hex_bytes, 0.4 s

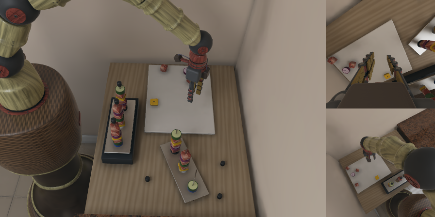R 136 1002 798, 0 100 0, -46 0 -89, 42. Base. Camera 1138, 1 81 58, 100 -1 0

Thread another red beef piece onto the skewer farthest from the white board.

5E83E79697F27EFACCAF2800800800
